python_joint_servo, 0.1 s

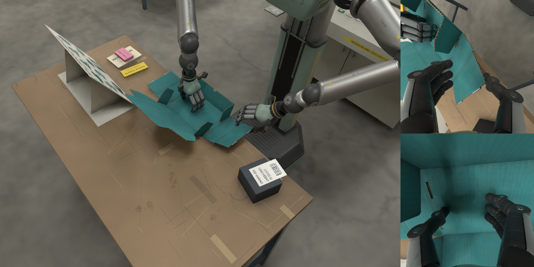R joints 85 10 -118 74 -61 3 62, 555 -61 20, 0 1 -100, -5 100 1, 69, tips 0 -45 145, 23 43 146, 0 42 146, -23 43 146. L joints 74 71 -110 114 -22 -3 65, 486 220 74, 34 -54 -77, -42 64 -64, 56, tips 0 38 145, 23 -36 146, 0 -36 146, -23 -36 146. Torso joints 794. Base. Camera 1143 723 1053, -39 -47 -79, -78 63 1
right.servo_j([1.482, 0.182, -2.053, 1.287, -1.057, 0.055, 1.086])
right.gripper.move(0.069)
right.move_thumb(0.000, -0.045, 0.145)
right.move_index(0.023, 0.043, 0.146)
right.move_middle(0.000, 0.042, 0.146)
right.move_ring(-0.023, 0.043, 0.146)
left.servo_j([1.287, 1.232, -1.918, 1.985, -0.377, -0.047, 1.128])
left.gripper.move(0.056)
left.move_thumb(0.000, 0.038, 0.145)
left.move_index(0.023, -0.036, 0.146)
left.move_middle(0.000, -0.036, 0.146)
left.move_ring(-0.023, -0.036, 0.146)
torso.move(0.794)
base.move(0.000, 0.000, 0.000)

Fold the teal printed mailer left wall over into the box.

right.servo_j([1.465, 0.167, -2.064, 1.260, -1.051, 0.055, 1.079])
right.gripper.move(0.072)
right.move_thumb(0.000, -0.044, 0.145)
right.move_index(0.023, 0.044, 0.147)
right.move_middle(0.000, 0.046, 0.147)
right.move_ring(-0.023, 0.044, 0.147)
left.servo_j([1.482, 1.089, -1.893, 2.043, -0.728, -0.144, 1.399])
left.move_thumb(0.000, 0.038, 0.144)
left.move_index(0.023, -0.035, 0.146)
left.move_middle(0.000, -0.035, 0.146)
left.move_ring(-0.023, -0.035, 0.147)
